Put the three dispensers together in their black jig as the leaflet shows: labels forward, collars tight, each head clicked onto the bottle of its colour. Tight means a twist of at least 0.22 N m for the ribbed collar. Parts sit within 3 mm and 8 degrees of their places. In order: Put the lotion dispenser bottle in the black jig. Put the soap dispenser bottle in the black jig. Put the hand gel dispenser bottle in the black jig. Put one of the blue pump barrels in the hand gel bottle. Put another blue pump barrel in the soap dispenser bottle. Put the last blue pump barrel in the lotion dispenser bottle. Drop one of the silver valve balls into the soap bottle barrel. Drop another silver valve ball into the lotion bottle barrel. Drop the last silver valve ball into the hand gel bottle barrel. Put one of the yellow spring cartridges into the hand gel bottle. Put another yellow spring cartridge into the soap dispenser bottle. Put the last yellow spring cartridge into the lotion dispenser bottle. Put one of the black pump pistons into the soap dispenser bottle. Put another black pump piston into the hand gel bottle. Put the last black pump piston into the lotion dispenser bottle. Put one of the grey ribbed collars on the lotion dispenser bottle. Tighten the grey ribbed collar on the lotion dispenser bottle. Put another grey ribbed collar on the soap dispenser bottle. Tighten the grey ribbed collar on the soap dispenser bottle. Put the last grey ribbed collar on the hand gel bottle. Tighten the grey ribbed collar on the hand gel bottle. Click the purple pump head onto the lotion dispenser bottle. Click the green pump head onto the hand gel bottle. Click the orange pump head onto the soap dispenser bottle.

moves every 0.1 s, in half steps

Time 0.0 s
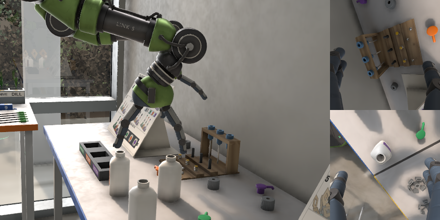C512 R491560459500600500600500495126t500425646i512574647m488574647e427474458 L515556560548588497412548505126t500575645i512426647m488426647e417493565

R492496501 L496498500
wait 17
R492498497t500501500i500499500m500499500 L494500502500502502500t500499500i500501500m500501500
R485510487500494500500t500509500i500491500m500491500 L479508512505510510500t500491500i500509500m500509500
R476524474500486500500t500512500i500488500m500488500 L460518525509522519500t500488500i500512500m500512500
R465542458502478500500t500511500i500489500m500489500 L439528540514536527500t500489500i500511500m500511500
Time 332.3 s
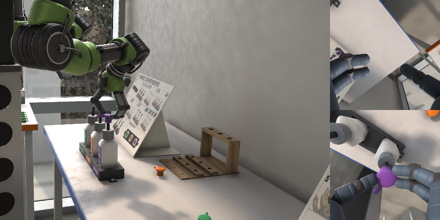C512 R456567546494600497586504449021t500481628i512519630m488521630e430509465 L397553657500600500410500544045t500532630i512469631m488469631e373518576

R500504500492500520500t500508497i500494497m500492497
R501500499494500519500t500503499i500498499m500497499
Rt500499500i500501500m500501500
Rt500498499i500502500m500502500
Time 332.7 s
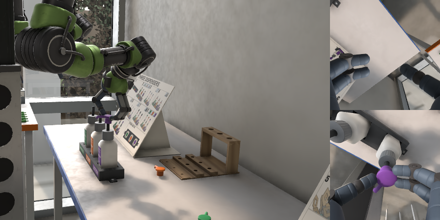C512 R456568546484599494585510448023t500480629i512519629m488521630e430511469 L397553657500600500410500544045t500532630i512469631m488469631e373518576

R499500499499500501500t500497499i500503500m500503500
R499496499t500496500i500504501m500504500
R499488499500500500500t500491501i500510501m500509500
R499478499504500493500i500508501m500506500
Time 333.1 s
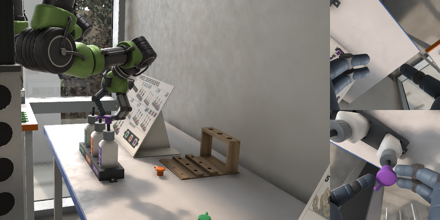C512 R456568546484598494585511448030t500476628i512523630m488525630e430511470 L397553657500600500410500544045t500532630i512469631m488469631e373518576

R497472497507500487500
R497476497505500488500
hold
hold
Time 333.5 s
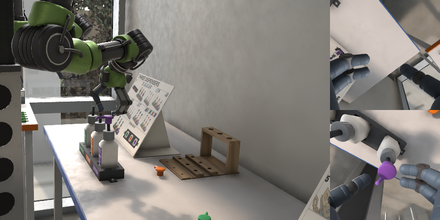C512 R456563546490599496585507448043t500469629i512530630m488530630e430510467 L397553657500600500410500544045t500532630i512469631m488469631e373518576

hold
hold
R518488498498510496500
R538474497497520494500
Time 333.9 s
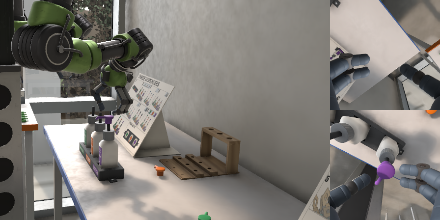C512 R457562546491599496584506446043t500469629i512530630m488530630e429510467 L397553657500600500410500544045t500532630i512469631m488469631e373518576

R563464494496532493500
R582462489493540493500
R596466483491548495500
R605468475488554495500
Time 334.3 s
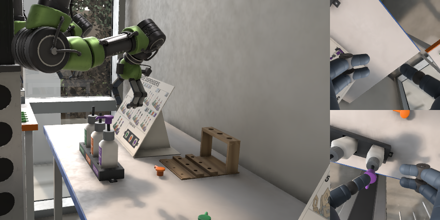C512 R471556544492600494569501427043t500469629i512530630m488530630e426511474 L397553657500600500410500544045t500532630i512469631m488469631e373518576

R612474465489558498500
R614482454489562498500
R611492442491566497500
R607500433496570496500
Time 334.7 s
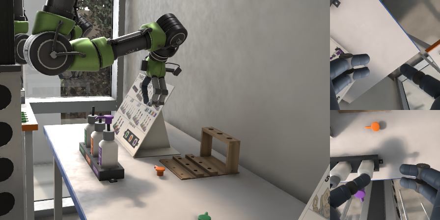C512 R490554536490599492538496408043t500469629i512530630m488530630e427514486 L397553657500600500410500544045t500532630i512469631m488469631e373518576

R599512423497574494500
R592522413498576493500
R582534407500578492500
R572542403500578489500
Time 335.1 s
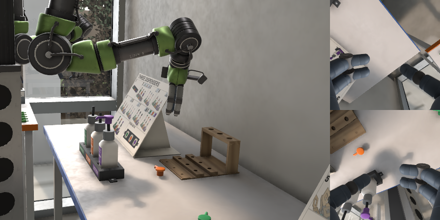C512 R506557522491600497494496400043t500469629i512530630m488530630e426515494 L397553657500600500410500544045t500532630i512469631m488469631e373518576

R562552399497578489500
R554560398497578489500
R546570398495578490500
R540576398495580490500
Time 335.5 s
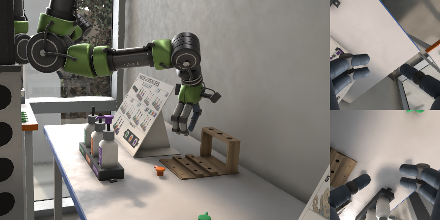C512 R516568506495600499450496414043t500469629i512530630m488530630e425514501 L397553657500600500410500544045t500532630i512469631m488469631e373518576

R535582398496578493500
R530584400496578493500
R526586401496576493500
R522588406496574496500
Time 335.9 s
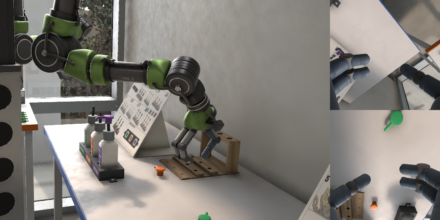C512 R521582489497600500417497445043t500469629i512530630m488530630e427515506 L397553657500600500410500544045t500532630i512469631m488469631e373518576

R520588412496570496500
R518586416497566497500
R516582422497560497500
R515576429498554496500
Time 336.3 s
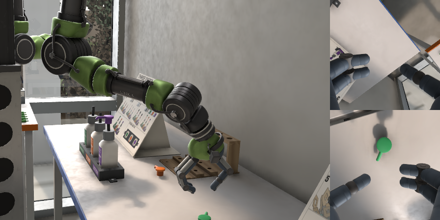C512 R524594476498600500403498476043t500469629i512530630m488530630e433516507 L397553657500600500410500544045t500532630i512469631m488469631e373518576

R511566442498546496500
R508554456498536496500
R503534473499522499500
hold
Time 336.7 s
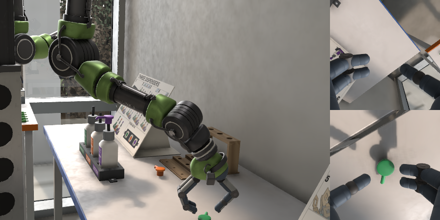C512 R526604468499600500400499498043t500469629i512530630m488530630e438517505 L397553657500600500410500544045t500532630i512469631m488469631e373518576

hold
R499500499
R499500499
hold
R499504499
R498508496500502497500
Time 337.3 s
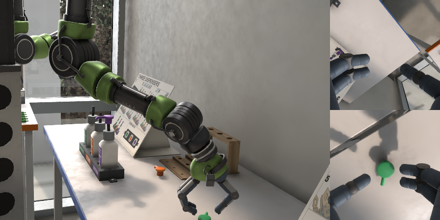C512 R526605467499600500400499500043t500469629i512530630m488530630e438517505 L397553657500600500410500544045t500532630i512469631m488469631e373518576

R498514496
R498520496
R499522499
R499520499
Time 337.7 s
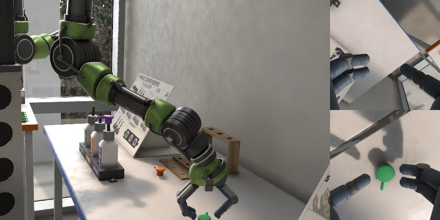C512 R526608467500600500400500501043t500469629i512530630m488530630e439517505 L397553657500600500410500544045t500532630i512469631m488469631e373518576

R500514500t500504500i500495500m500495500
R500510500
Rt500504500i500495500m500495500
Rt500504500i500495500m500495500
